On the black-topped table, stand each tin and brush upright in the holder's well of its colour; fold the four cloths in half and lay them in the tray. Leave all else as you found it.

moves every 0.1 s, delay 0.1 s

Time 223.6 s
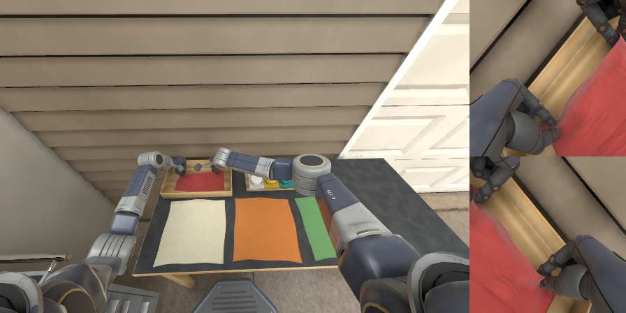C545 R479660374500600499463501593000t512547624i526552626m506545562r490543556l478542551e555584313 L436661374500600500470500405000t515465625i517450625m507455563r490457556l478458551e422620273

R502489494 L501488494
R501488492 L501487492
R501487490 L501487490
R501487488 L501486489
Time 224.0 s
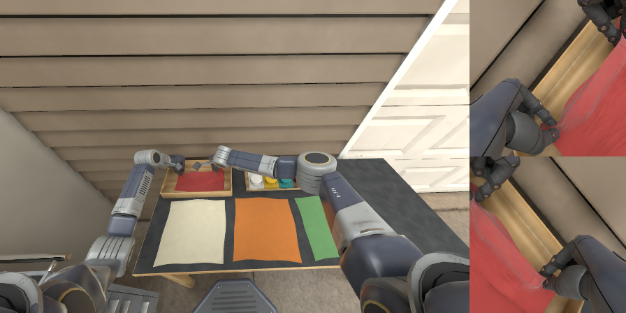C545 R479655372500600500463501593000t509548624i522553626m506546562r490543556l478542551e558583314 L436655372500600500470500405000t515465625i517450625m507455563r490457556l478458551e422620272

R501487486 L501487486
R502488485 L501488484
R502490484e507494501 L501489483
R501492484e505494501 L502491483
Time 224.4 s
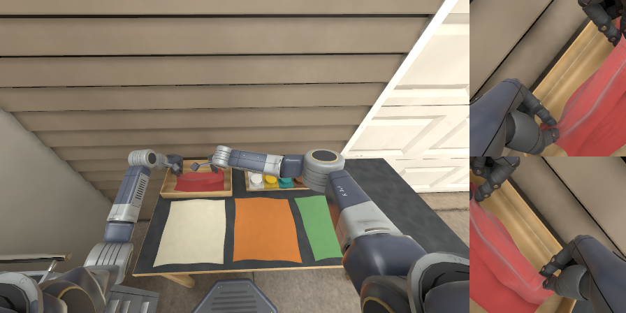C545 R479650366500600500463500593000t509548624i522553626m506546562r490543556l478542551e561581314 L436650366500600501470501405000t515465625i517450625m507455563r490457556l478458551e422622268

R501493484 L501493485
R501494486 L501494486
R501494488 L501494488
R501495489 L501495489
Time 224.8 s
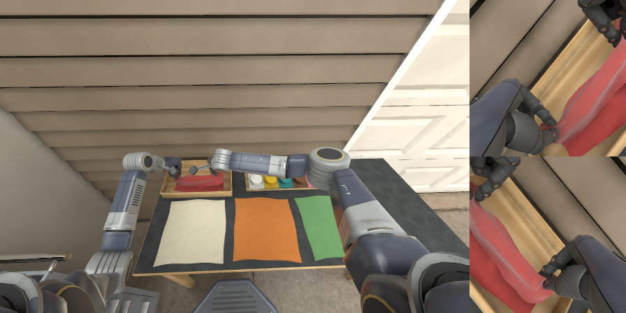C545 R480647360500600500463500593000t509548624i522553626m506546562r490543556l478542551e564579314 L437647360500600501470501405000t515465625i517450625m507455563r490457556l478458551e422625264

R501496491 L501496491
R501497493 L501497492
R501497495 L500498495
hold
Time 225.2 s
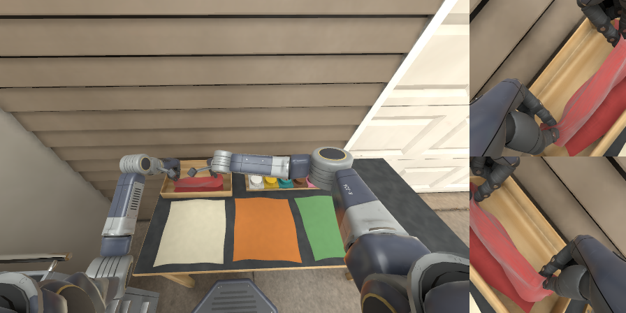C545 R480646357500600499463501593000t509548624i522553626m506546562r490543556l478542551e566579314 L437646356500600500470500405000t515465625i517450625m507455563r490457556l478458551e423626261

hold
hold
hold
R501500497 L501499496
R501500494 L501499494
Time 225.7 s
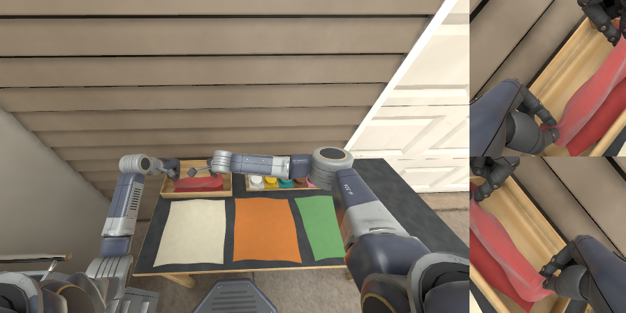C545 R480646356500600499463501593000t509548624i522553626m506546562r490543556l478542551e566579314 L437646356500600500470500405000t515465625i517450625m507455563r490457556l478458551e423626261

R501500491 L501500492
R502500490 L501500490
R502500489e502499500 L501500488
R501500488e502498500 L500500488
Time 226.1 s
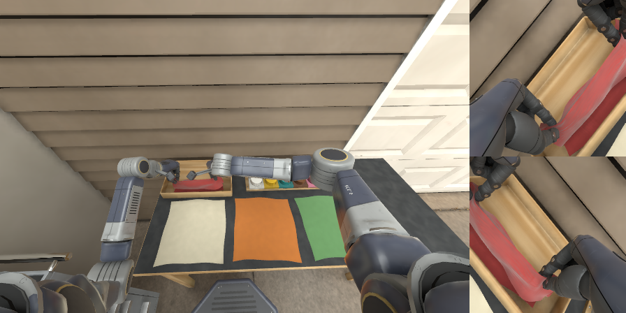C545 R480646353500600499463501593000t509548624i522553626m506546562r490543556l478542551e567579314 L437646353500600500470500405000t515465625i517450625m507455563r490457556l478458551e424627259

R501500489 L500500489
R501500490 L500500491
R501500492 L500500492
R502500494 L501500494
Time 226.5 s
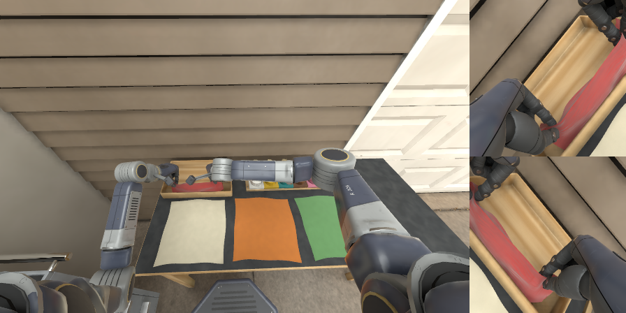C545 R480646349500600499463501593000t509548624i522553626m506546562r490543556l478542551e567580314 L437647348500600500470500405000t515465625i517450625m507455563r490457556l478458551e427629255

L501499496
hold
hold
hold
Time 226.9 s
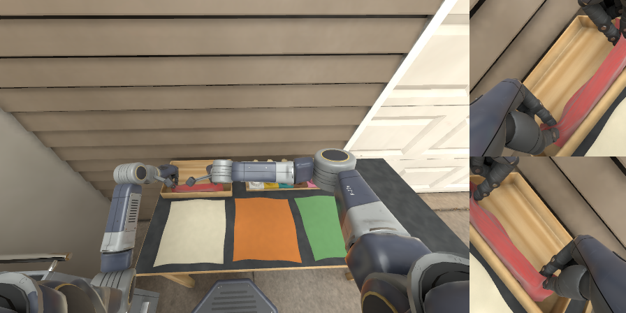C545 R480646348500600499463501593000t509548624i522553626m506546562r490543556l478542551e568580314 L437646347500600500470500405000t515465625i517450625m507455563r490457556l478458551e427630254

hold
R501501501 L500502501
R501504502 L500504503
R501506503 L500506504
R501508505 L499507505
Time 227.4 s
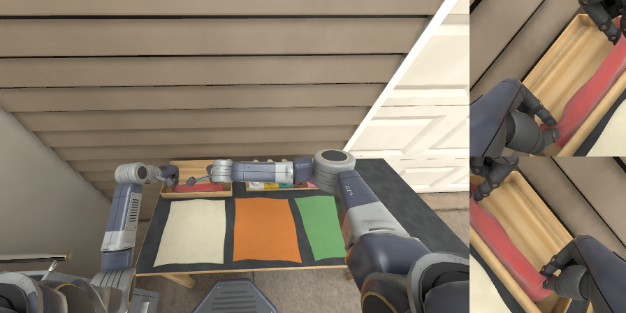C545 R480648349500600499463501593000t509548624i522553626m506546562r490543556l478542551e567580314 L437648348500600500470500405000t515465625i517450625m507455563r490457556l478458551e427630254

R501509507 L499508507
R501509508 L500509509
R501510510 L500510509
R501510510 L500510509
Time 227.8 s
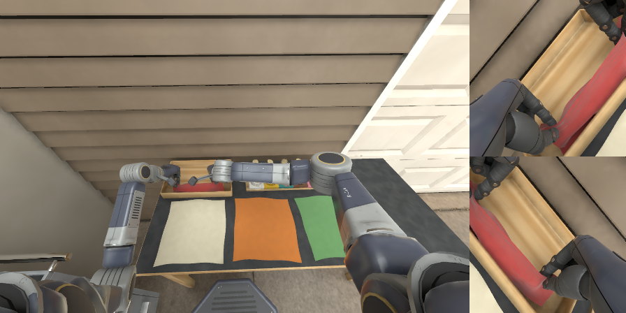C545 R480652353500600499463501593000t509548624i522553626m506546562r490543556l478542551e566582313 L436652352500600500470500405000t515465625i517450625m507455563r490457556l478458551e427629256

R501510510e496502500 L500510510
R501510510e496502500 L500509510
R501509510e495503500 L500509510
R501508509e496503499 L500508509
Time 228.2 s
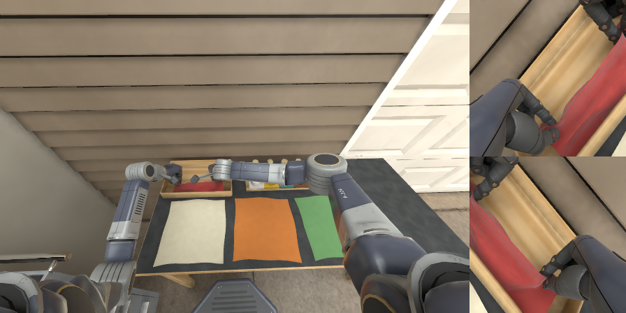C545 R480656357500600499463501593000t509548624i522553626m506546562r490543556l478542551e564583313 L436656357500600500470500405000t515465625i517450625m507455563r490457556l478458551e426628258

R501507508e495503499 L499507508
R501506507 L499505507
R501505505 L500505505
R502503503 L501503503
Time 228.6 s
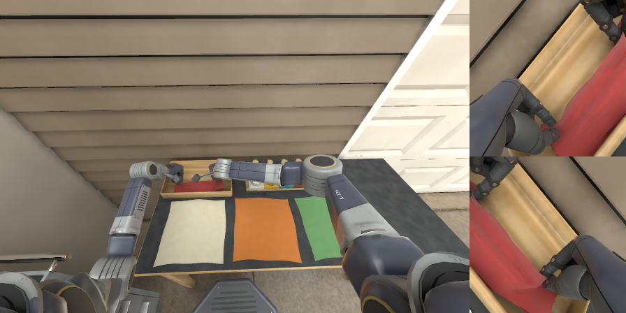C545 R480660361500600499463501593000t509548624i522553626m506546562r490543556l478542551e562585313 L436660361500600500470500405000t515465625i517450625m507455563r490457556l478458551e425627261

R502501502
R501500500 L500500499
hold
L500499499
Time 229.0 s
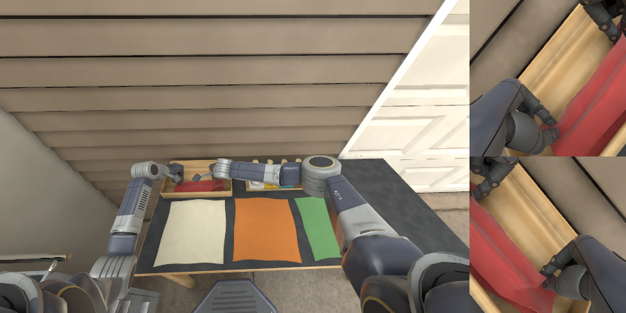C545 R480660362500600499463501593000t509548624i522553626m506546562r490543556l478542551e562585313 L436661361500600500470500405000t515465625i517450625m507455563r490457556l478458551e425627262

hold
R502500502 L500499502
R502500505 L500500504
R502500507 L499500506
R502501508 L499501508
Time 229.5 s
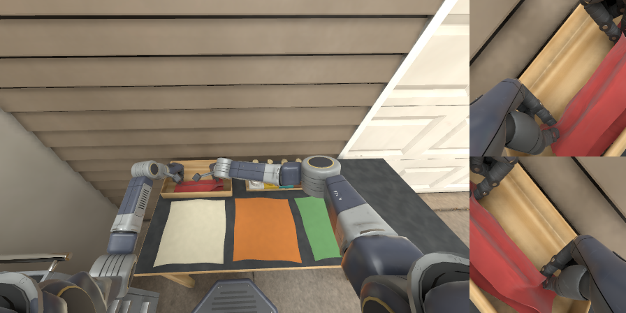C545 R480661363500600499463501593000t509548624i522553626m506546562r490543556l478542551e561586313 L436661363500600500470500405000t515465625i517450625m507455563r490457556l478458551e425626263

R502501508 L499501508
R502500508 L499500508
R502500508 L499500507e494494508
R502500506 L499500505
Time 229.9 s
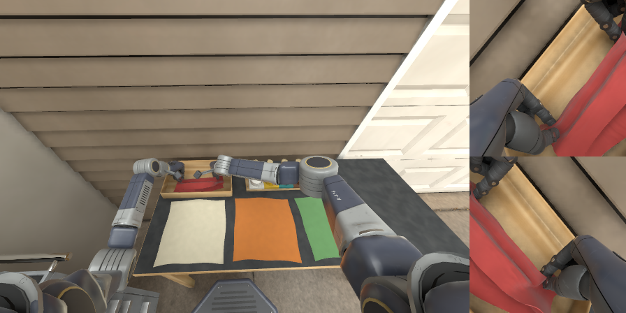C545 R480661367500600499463501593000t509548624i522553626m506546562r490543556l478542551e560586313 L436661366500600500470500405000t515465625i517450625m507455563r490457556l478458551e424624266

R502500503
hold
hold
hold
R502499501t507511497i497486494m500499501r500500501l500499501 L499500500t501487496i502513495m500500501r500500501l500501501
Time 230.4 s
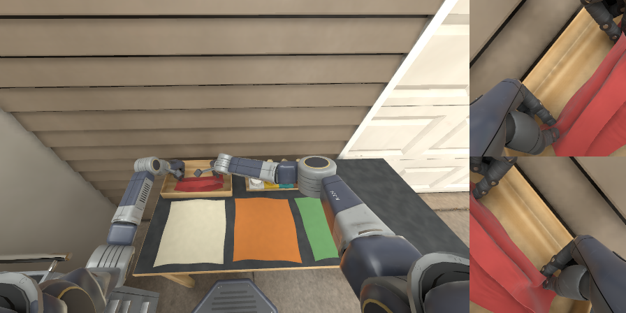C545 R480661368500600499463501593000t509548624i522553626m506546562r490543556l478542551e559586313 L436661368500600500470500405000t515465625i517450625m507455563r490457556l478458551e423623267

R502499502t506494501i496499498m500500502r500499502l501498502 L499500501t501499499i500497500m500501505r500501502l501502502
R502499502t506478502i496519501m501497507r500499505l501499505 L499499502t500514500i498479501m500499507r500502505l501501505
R502499503t505472501i497522500m501498511r500498505l500498505 L500499503t500518500i498474501m500501509r500502508l501502505
R501499503t507477499i497523499r500499504l500499504 L501499503t499518500i498475499m499501507r500501507
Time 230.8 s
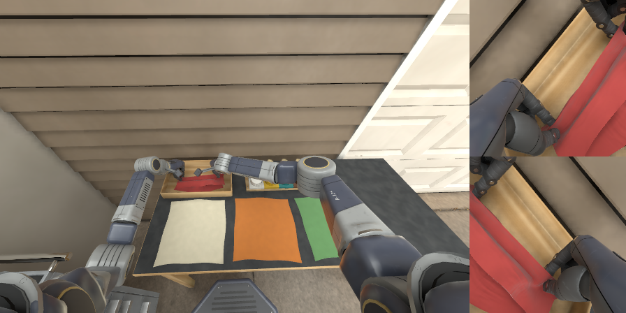C545 R480662369501600499463501593000t510541625i518556626m506545565r490542558l479541553e559586313 L435662369500600500470500405002t516467624i516446626m507455567r490459558l478460553e423623268

R500499503t502485498i498511498m500501505 L501499503t500509500i500487499l500500502
R500499503t502493499r500500502l500500502 L501499504i500496499r500500502l500500502
R500499503r500500502 L501499504m500500501
R500498503i500499500r500500502l500500502 L501498503l500500502
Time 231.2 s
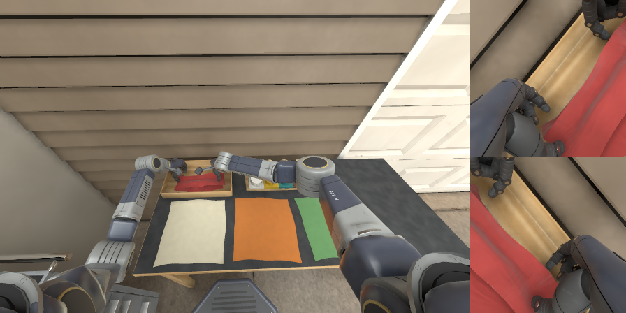C545 R480662371500600499463501593029t515517624i515578625m507544574r490541563l478539557e558586313 L435662371500600500470500405030t515484625i515422626m506456574r490460565l478460557e422622270

R501498504r500500502 L501498503
R501496504l501500501e496495502 L501496503
R501493503r500499501 L500493504l501501501
R501488503r500499501 L500489503
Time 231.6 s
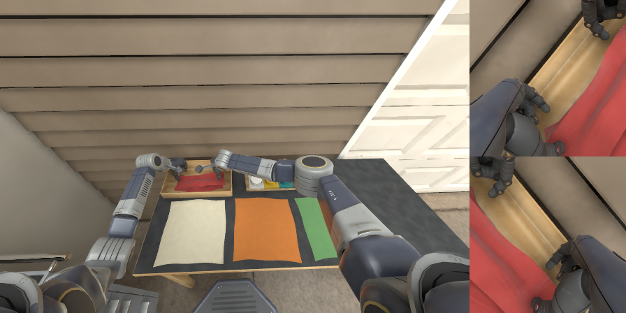C545 R480661373500600499463501593030t515516624i515577625m507544574r490541565l478539559e557585313 L435661372500600500470500405030t515484625i515422625m506456574r490460566l478460559e422621271

R501485502 L501485502
R501483502 L501482502
R501483501 L501483501
R500485500 L501485501
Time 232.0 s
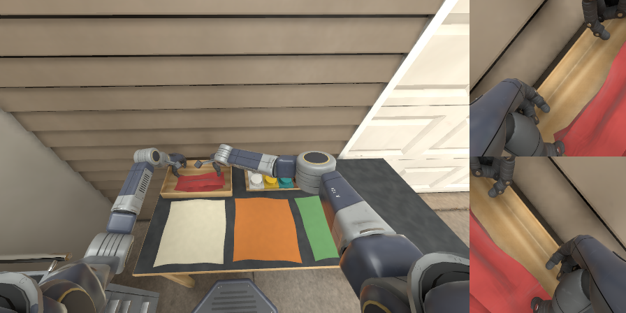C545 R480655375500600499463501593030t515516624i515577625m507544574r490540566l479539559e557582314 L435655374500600500470500405030t515484625i515422625m506456574r490460566l479461560e421619274

R500488500 L501487500
R500493499 L501492499
R501497499
hold
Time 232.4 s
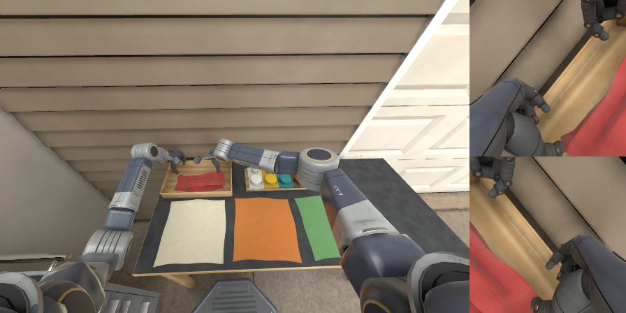C545 R480650375500600499463501593030t515516624i515577625m507544574r490540566l479539559e558580314 L435650374500600500470500405030t515484625i515422625m506456574r490460566l479461560e420617275

hold
R502501495501501500500t500504500i500497500 L501501494500499500500t500495500i500504500
R503502490502502501500t500511500i500489500 L500503489501498500500t500487500i500512500
R504504487502504501500t500511500i500489500 L500504484502497499500i500512500
R504506485501505501500t500510500i501489500e505502499 L500504481502496499500i500509500
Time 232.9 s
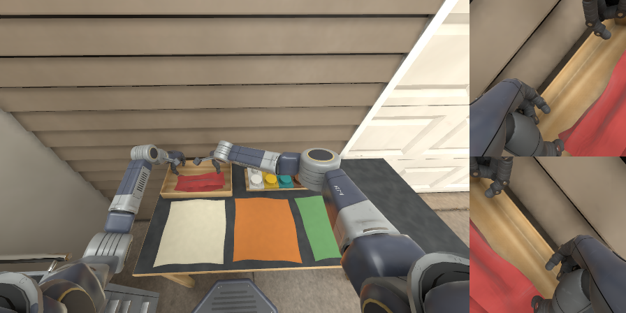C545 R480651374500600501464499593024t515520624i515573625m507544574r490540566l479539559e560580314 L435651372500600501471501404023t515480625i515427625m506456574r490460566l479461560e421619272

R504508482502505502500t500507500i500496500e506503499 L500506478501495499500t501492498i501508498m500500499r500500499l500499499
R505509482502506502500t499502500i500496500 L500508476501495499500t500498500i500503500m501500500r500500501l500499500
R504512486501505501500t500502500i500498500 L500510478502496499500t501494498i501507498m500500499r500500499l500500499
R502513491i500497499 L500512483502497499500t501484495i502516495m500500497r500500498l500500498
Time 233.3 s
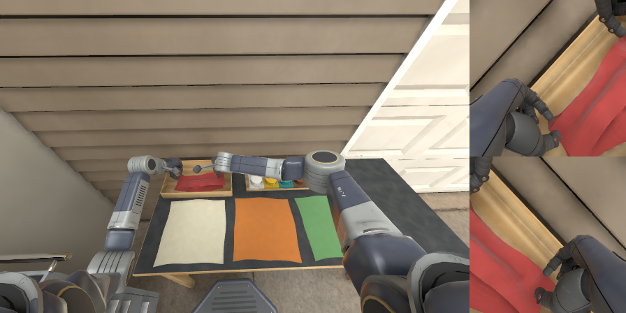C545 R482654367498600504472496596009t515530624i515564625m507544574r490540566l479539559e563582314 L435654364502600503478504403007t515469624i516438625m506457574r490460566l479461559e424626263

R502514494t501510498i502490497m500500498r500501498l500500498 L500514489t500498500i500502500m499500500r500499500l500501500
R501512497501500500500t500501500i500498500m499500500r499500500l500499500 L500514495500499500500t500492498i501506498m500500499r500500499l500500499
R501510498t501507498i501494498m500500499r500500499l500500499 L501512498t499508503i498491503m500500502r500500502l500500501
R500506499t499499500i499503501m500500501r500500501l500500501 L501508499
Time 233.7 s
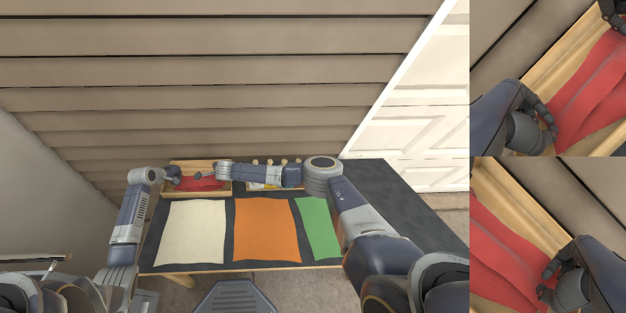C545 R483660365498600504474495596000t516535623i516557624m506544573r490540565l479539558e563586312 L434660359503600505481506402000t516462622i517445623m506457573r490460565l479461559e428630256

R500503499t499497501i499505501m500500501 Lt499508502r500500501
Rt499495502i499506502
hold
R501499499 L501500499t500502500i500499500
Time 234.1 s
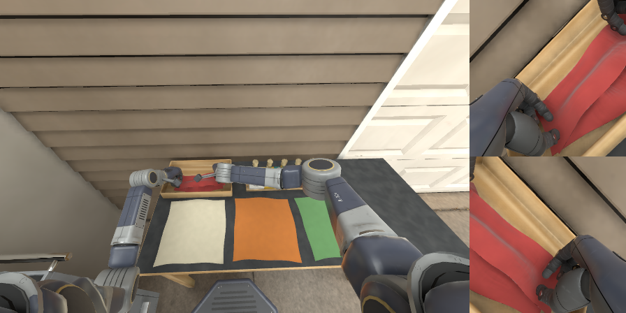C545 R482662365498600505474495596005t515533624i516561625m506544574r490540566l479539559e562587312 L434662359503600505481506402005t515468624i515439625m506456574r490460566l478461559e429630255

Rt500498500
hold
R501500499
R501502499 L500500499
Lt501502501
R500502499t500498501 L500501499
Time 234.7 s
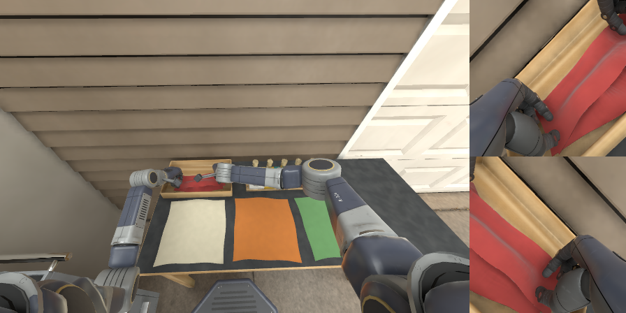C545 R483662365497600505474495596006t515532624i515562625m506544574r490540566l478539559e562587312 L435662359503600505481506402006t515468624i516438625m506456574r490460566l478461559e429630255

R500503499 L501501499
Lt500502501
R501502499
Rt501498501
hold
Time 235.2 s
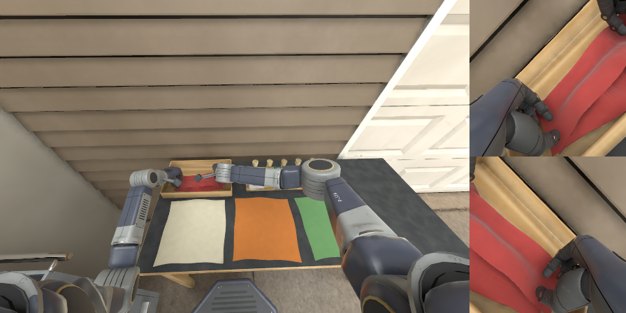C545 R482662365497600505474495596006t515532624i515562625m506544574r490540566l478539559e562588312 L434662359503600505481506402006t515468625i516438625m506456574r490460566l478461559e429630256

hold
R501503499t501497500
R501503500t501488500i499508500 L501501500t500512500i499491500
R500502502t501478499i499517500 L501501503t500523499i499483500
R499502504t501466498i499524500 L501500504t501534498i500476500
R499502503t502458496i500527500 L501500503t501542496i500473500
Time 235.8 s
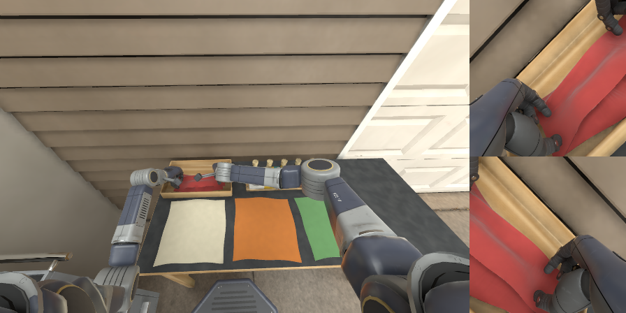C545 R482662366497600505474495596022t516522624i515572625m506544574r490540566l478539559e562588312 L435662360503600505481506402023t515480624i515427625m506456574r490460566l478461559e428630256

R500503502500500500500t501460494i501525499 L501501503t501538494i500476499
R500503502t502472494i501512500 L501501502t501526494i500488500
R500501502i500503500 L501499502t500512496i500498500
R500500501t499496499i500498500 L502499502t500498501
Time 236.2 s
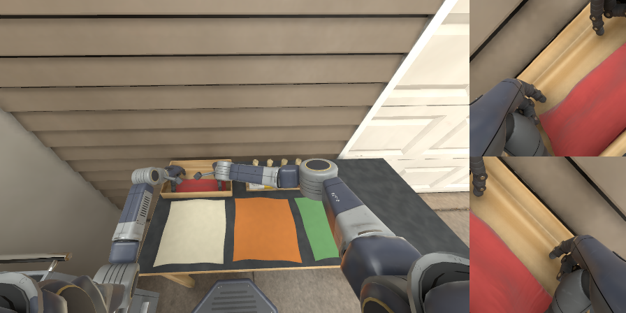C545 R482663367498600504474495596078t518478619i515599625m506544574r490540566l478539559e560588312 L435663361503600505481505402077t517521620i515401625m506456574r490460566l478461559e428629257

R500500502t497503501 L502500502t498492502
R500501502t497509503 L502501502t499484505
R500502502t497512503 L501501503t501485504
R500502503t498513503 L501501503t502486503
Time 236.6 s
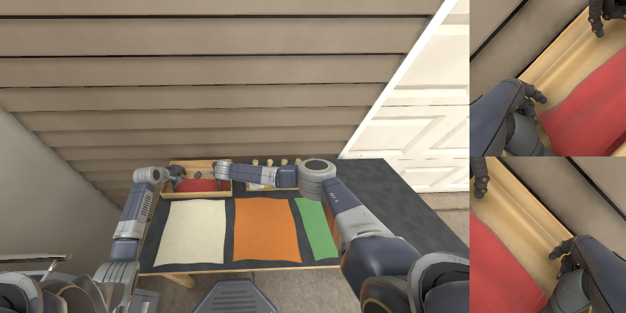C545 R481663368497600504474495596077t516478618i515597625m506544574r490540566l478539559e559588312 L435663363503600505481505402069t515514621i515403625m506456574r490460566l478461559e427629259

R500503504t499517503 L501502503t503487502
R501502504t498508501 L502502503t500489500
R500502504 L502502503t500490499
R500501504t497501500 L501502503t500493499
